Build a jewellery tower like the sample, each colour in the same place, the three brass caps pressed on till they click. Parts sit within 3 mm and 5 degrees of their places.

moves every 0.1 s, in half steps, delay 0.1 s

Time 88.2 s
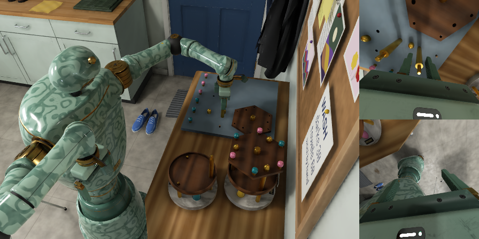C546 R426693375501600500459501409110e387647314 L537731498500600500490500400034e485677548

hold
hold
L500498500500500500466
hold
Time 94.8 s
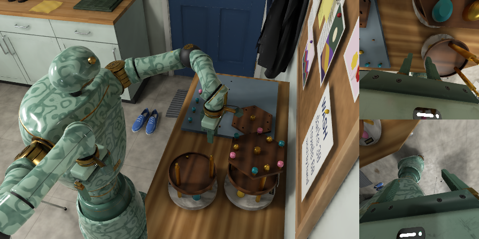C546 R426693375501600500459501409110e387648314 L521706434501600499460500408034e502661503

L532516607500488500500
L535514609502488500500
L535510609502488500500
L531506612502488500500
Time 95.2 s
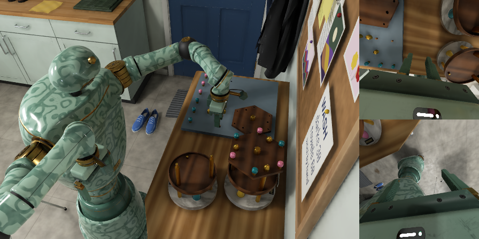C546 R426693375501600500459501409110e387648314 L528709456501600499468499405034e498665522

L529504612502488500500
L529504610500488502500
L527504612500488502500
L525506612502488500500
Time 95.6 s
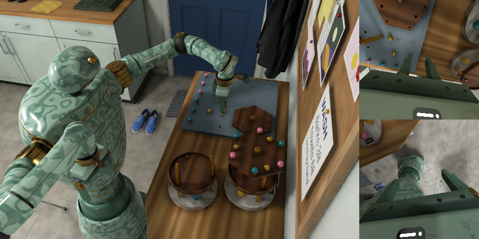C546 R426693375501600500459501409110e387648314 L535710480500600499476499403034e492668537

L525506612502488500500
L525508610502488500500
L522510608500488500500
L520510599500488500500
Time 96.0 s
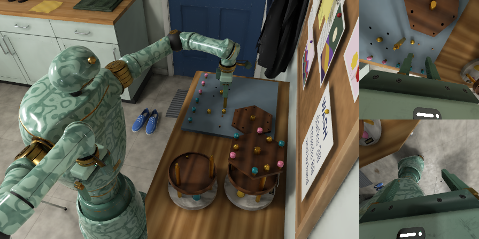C546 R426693375501600500459501409110e387647314 L540712503500600499485499401034e484671548

L513510573502490500500
L508510545502492500500
L504506522
hold
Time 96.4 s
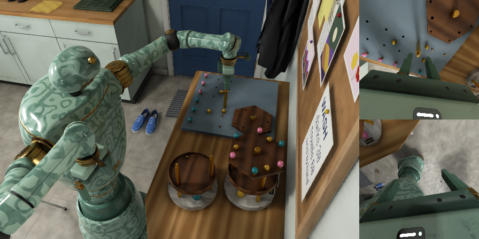C546 R426693375501600500459501409110e387647314 L542714514500600499490499400034e481673551

hold
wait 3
L500498498
hold
hold
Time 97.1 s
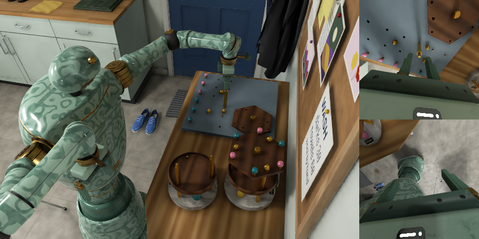C546 R426693375501600500459501409110e387647314 L542714514500600500490500400034e481673551

hold
L498506500
L498518500
L498540502
L498556502
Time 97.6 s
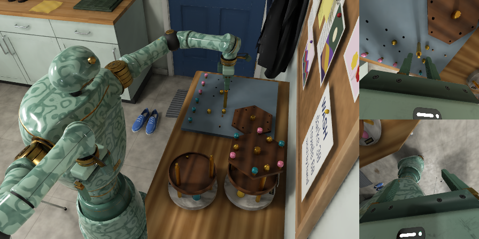C546 R426693375501600500459501409110e387647314 L542716514500600500490500400034e481674552

L498564500
L498562500
L500548500
L500532500
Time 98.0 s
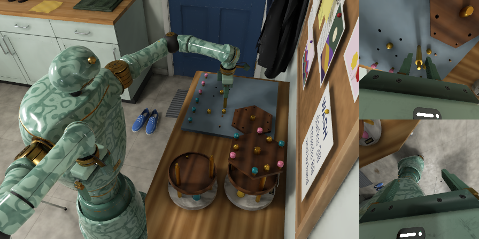C546 R426693375501600500459501409110e387647314 L542730514500600500490500400034e480677552

L498514500
hold
hold
L500498500500500498466
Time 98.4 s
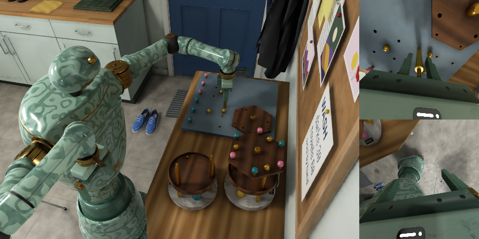C546 R426693375501600500459501409110e387647314 L542733514500600500490500400034e480678552

hold
hold
hold
L500496500
L500486500
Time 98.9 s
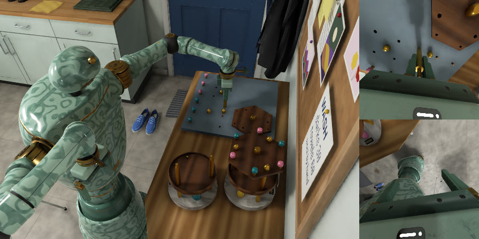C546 R426693375501600500459501409110e387647314 L542732514501600500490500400015e480678553

L500472498
L495462490500502500500
L490456479500504500500
L479448454500508500500
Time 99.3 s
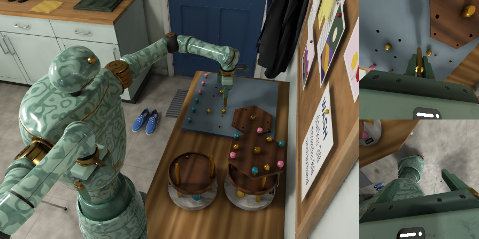C546 R426693375501600500459500409110e387647314 L542727513501600499489500401015e480676552

L471444430500510502500
L464444417500510502500
L461446411500508500500
L459450408500508500500
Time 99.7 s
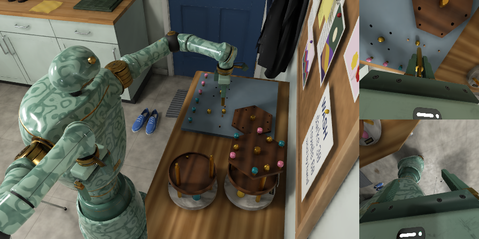C546 R426693375501600500459500409110e387647314 L536717501500600500484500401015e483673549

L457456406500510500500
L455462404500510500500
L452466402498510502500
L452470402498510502500
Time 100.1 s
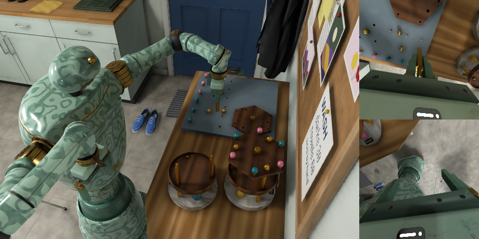C546 R426693375501600500459500409110e387647314 L526707479501600500476501403015e491666538

L452476400500510500500
L450482400500510500500
L448486400498510500500
L446488403498510500500
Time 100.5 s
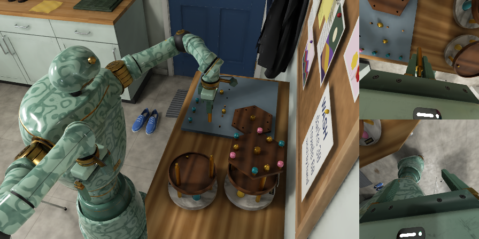C546 R426693375501600500459500409110e387647314 L516702458500600501469501405015e497660524

L444490403498510500500
L442498403498508500500
L443504405498508500500
L447512411500510500500
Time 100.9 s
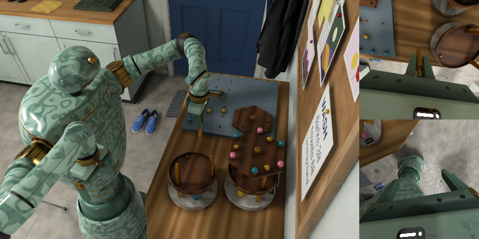C546 R426693375501600500459500409110e387647314 L504701438501600500463501407015e500655507

L452516418500510502500
L464516439498508500500
L476514462
L489508485498502500500
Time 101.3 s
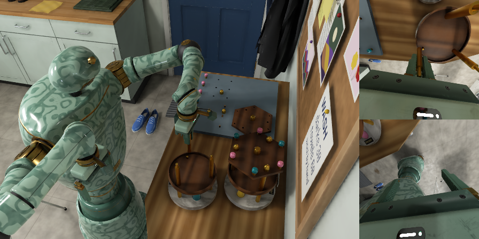C546 R426693375501600500459501409110e387647314 L495704423501600501457501409015e501655494

L498502496
hold
hold
hold
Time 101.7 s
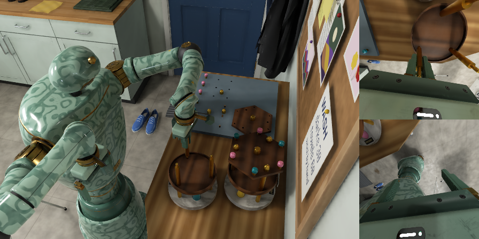C546 R426693375501600500459501409110e387647314 L495705421500600500457500410015e501655493

hold
hold
L500500502
hold
hold
L498498502
Le502510498
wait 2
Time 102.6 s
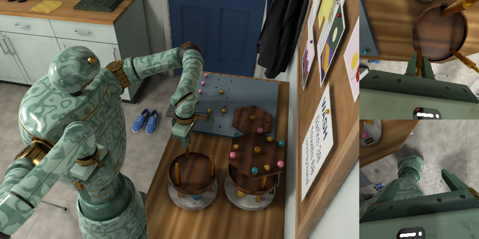C546 R426693375501600500459501409110e387647314 L495705422500600500457500410015e501657493

L500506500
L498514500500500502500
L498518500
L500518500
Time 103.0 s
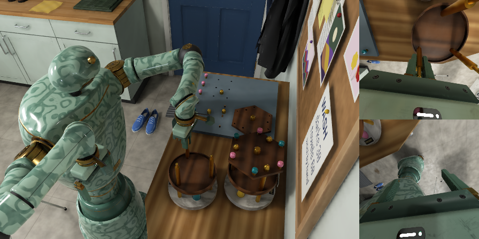C546 R426693375501600500459501409110e387647314 L495707422500600500457500410015e501658493

L500516500
L498514500
hold
hold
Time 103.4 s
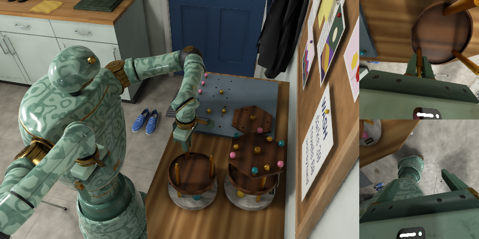C546 R426693375501600500459501409110e387647314 L495710422500600500457500410015e502660493

hold
L500506502500500500519
hold
hold
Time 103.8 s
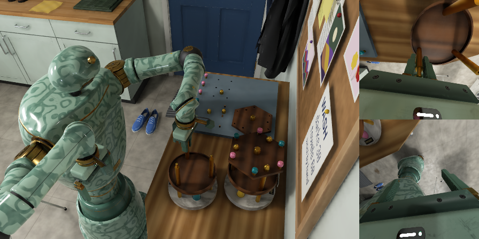C546 R426693375501600500459501409110e387647314 L495711422500600500457500410034e502660493

hold
L498494500
L502484498
L510470497500500500506
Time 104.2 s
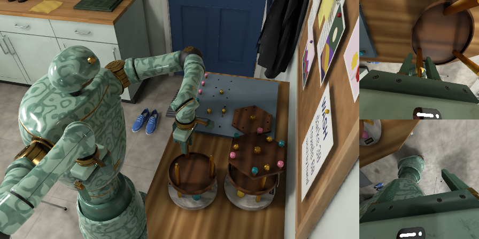C546 R426693375501600500459501409110e387647314 L495710422500600500457500410034e502660493

L532464495
L558460494
L583464508498500498500
L595470527498500496500
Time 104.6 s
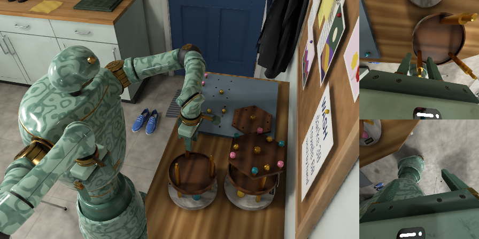C546 R426693375501600500459501409110e387647314 L503703421500600500457500410040e501657493

L593480551497500494500
L587490568
L578504577498500496500
L574516581499500494500
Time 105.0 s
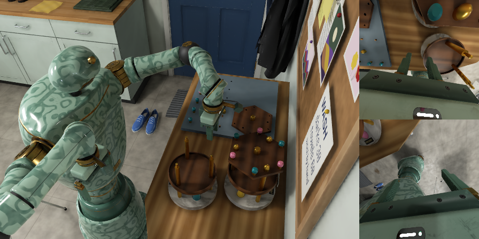C546 R426693375501600500459501409110e387647314 L523699432502600498457499410040e502659502

L572526581499500494500e501540556
L568532580
L568540580500500496500
L568544576
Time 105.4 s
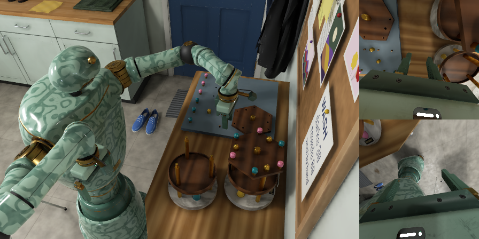C546 R426693375501600500459501409110e387647314 L538705448505600497457499410040e501667513

L565548574497500494500
L565550572
L563552574500500496500
L561554572500500496500
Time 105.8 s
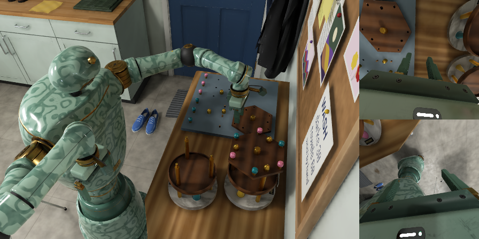C546 R426693375501600500459501409110e387647314 L552716464507600496456499410040e500675520

L559556573497498494500
L557556571497498494500
L553556569
L546554562500500496500
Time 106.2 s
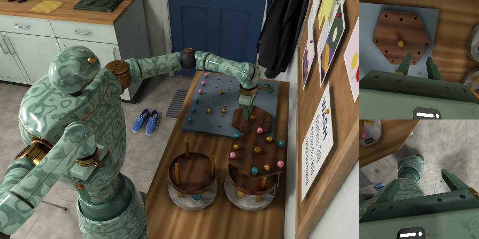C546 R426693375501600500459501409110e387647314 L565728479510599494457499410040e500682522

L534542545497500494500
L521528528
L509512513
L502504502
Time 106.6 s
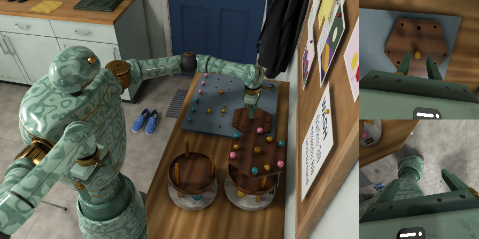C546 R426693375501600500459501409110e387647314 L571736488512599493457499410040e499686523

hold
hold
hold
hold
hold
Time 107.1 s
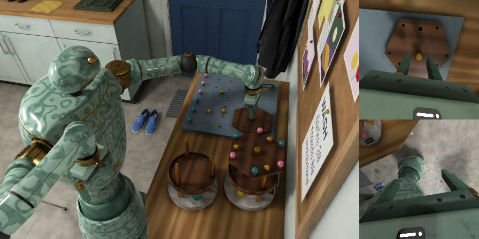C546 R426693375501600500459501409110e387647314 L572736488513599493457499410040e499686523

L498498498
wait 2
L500498500
hold
L500502500
L502508500
L502518500502502500500
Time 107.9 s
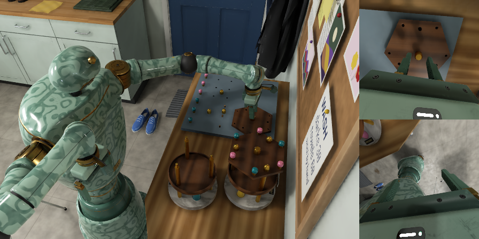C546 R426693375501600500459501409110e387647314 L572736488513599493457499410040e499686523

L502526500
L500528500
L498524502
L498514502
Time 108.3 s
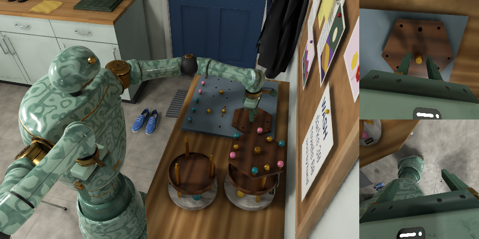C546 R426693375501600500459501409110e387647314 L572741488513599494456500410040e499688521

hold
hold
L500500500500500500460
hold
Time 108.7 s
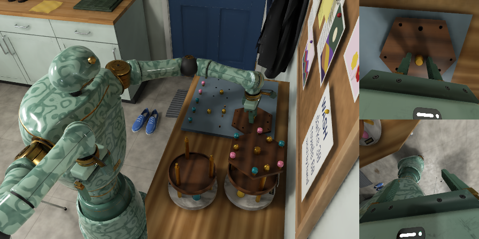C546 R426693375501600500459501409110e387647314 L572743488513599494456500410040e499689522

hold
hold
L498496500
L496484498
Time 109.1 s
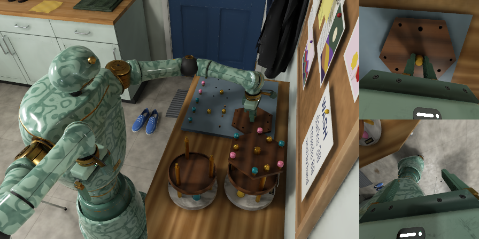C546 R426693375501600500459501409110e387647314 L572743488513599494456500410021e499689522

L489470493
L472450479
L452436464
L441426453
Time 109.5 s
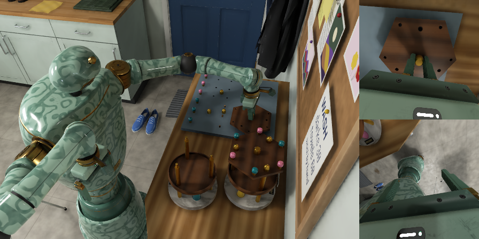C546 R426693375501600500459500409110e387647314 L567734484513599494456500410021e498685525

L437422446
L436420442
L438420440
L436418440
